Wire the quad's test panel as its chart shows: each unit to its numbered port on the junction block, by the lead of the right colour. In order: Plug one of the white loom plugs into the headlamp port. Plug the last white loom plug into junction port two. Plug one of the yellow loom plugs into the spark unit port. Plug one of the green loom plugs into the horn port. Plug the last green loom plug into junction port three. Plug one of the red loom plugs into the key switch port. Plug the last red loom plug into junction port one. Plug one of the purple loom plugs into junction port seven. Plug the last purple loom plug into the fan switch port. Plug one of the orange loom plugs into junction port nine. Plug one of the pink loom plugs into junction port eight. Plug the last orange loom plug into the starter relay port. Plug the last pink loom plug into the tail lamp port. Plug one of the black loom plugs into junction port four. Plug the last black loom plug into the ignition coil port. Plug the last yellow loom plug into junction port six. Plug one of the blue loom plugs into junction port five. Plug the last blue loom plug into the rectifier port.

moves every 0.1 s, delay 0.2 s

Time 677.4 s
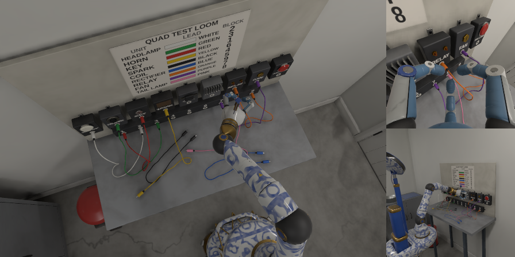C571 R548743364531541586572548450027t500479633i519511633m481511633e572693246

R508521491500517525500
R508524489501522529500
R507526487501526532500
R506528484501530535500e498501501
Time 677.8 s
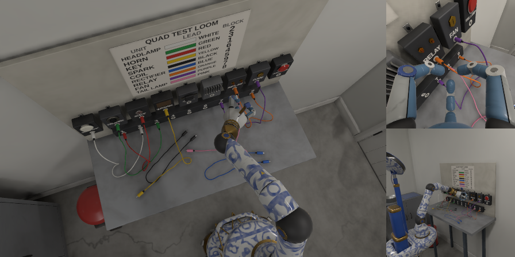C571 R551751361534553578539568437027t500479633i519511633m481511633e572693247

R505529481501534537500e497501500
R502529479501539539500
R500529478501543539500
R496529476500547539500
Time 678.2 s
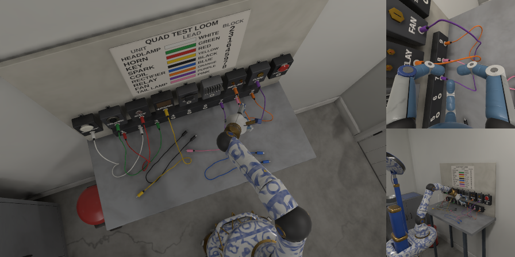C571 R553765353534571562468571437027t500479633i519511633m481511633e572694248

R492528474499551538500
R489526474498554537500e497502503
R485523475497557535500
R481519476495560533500
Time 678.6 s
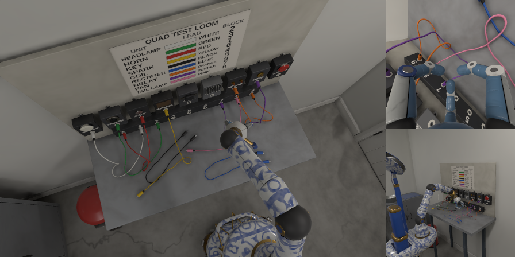C571 R551778341525588540406531489027t500479633i519511633m481511633e572694249

R479516478493560531500
R476512479490561529500
R474508482488561527500
R473504486486559525500
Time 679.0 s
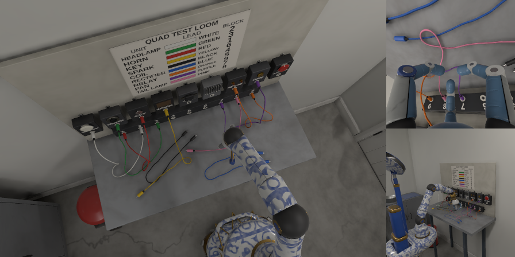C571 R542786330504598519430490571027t500479633i519511633m481511633e571695250

R472500489484558523500
R473496492482556521500
R474494495481552520500e498501501
R476492498481547518500
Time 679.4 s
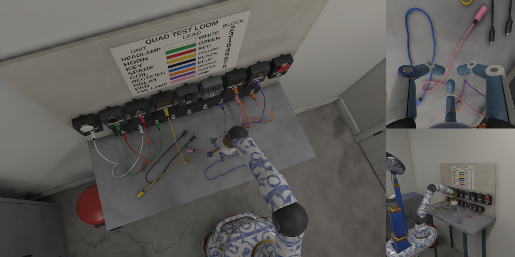C571 R529787324478597504516499599027t500479633i519511633m481511633e571696251

R478491500480543516500
R481490502480540515500
R483489504481536514500
R485489504483530512500
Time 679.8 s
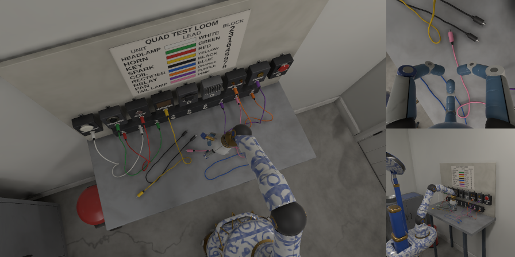C571 R518784323455589500571536560027t500479633i519511633m481511633e570696252

R488490504485525511500
R491492504488520509500
R493493504490515507500e497500500
R495495503493511505500
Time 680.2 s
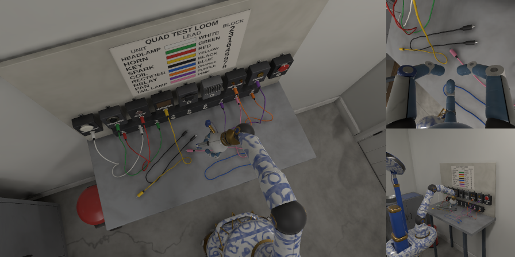C571 R512779325441580501580559514027t500479633i519511633m481511633e571696252

R497497502496506503500
hold
hold
R500500499500500500500
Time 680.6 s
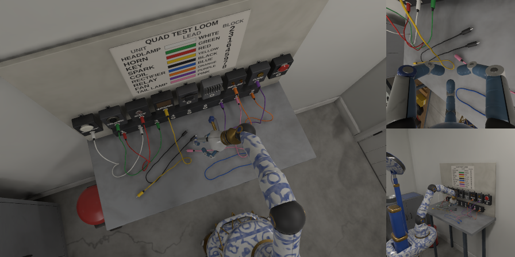C571 R510777326436577503577564497027t500479633i519511633m481511633e570696252

hold
R500500500
R500508500
R500517500
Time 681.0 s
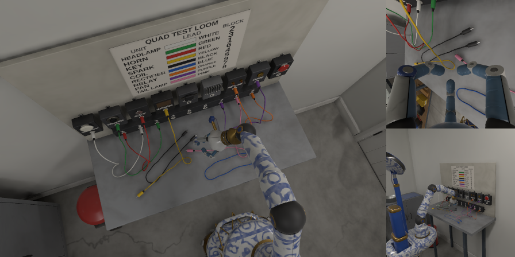C571 R510777326436577503577564497027t500479633i519511633m481511633e570696252

R500527500
R500534500
R500533500
R500528499
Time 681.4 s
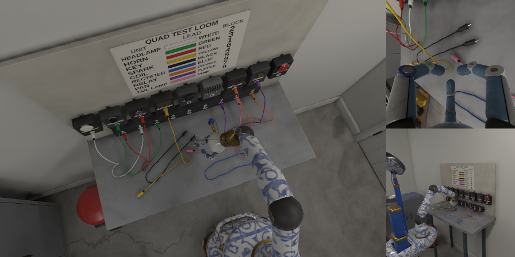C571 R510788326436577502577564497027t500479633i519511633m481511633e569699256

R500518499
R500509500
R501503500
hold
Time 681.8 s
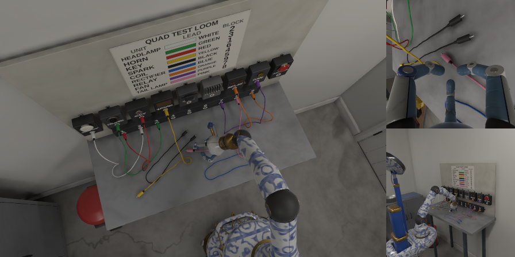C571 R509797326436577502577564497027t500479633i519511633m481511633e568702260

hold
hold
R490502500
R481505501500499500500
R480508501
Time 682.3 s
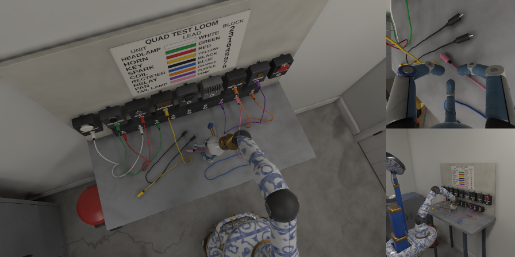C571 R509797326436577503577564497027t500479633i519511633m481511633e568702260

R484510500501499501500
R490512499501499501500
R497513500
R500511500500500500500
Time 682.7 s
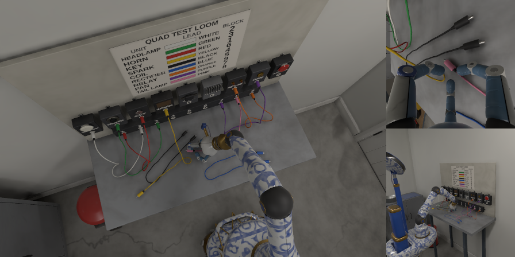C571 R501801326435576502576565498027t500479633i519511633m481511633e565706263

R501507500
R500505500m501500500
Ri499501500
Rm501502500
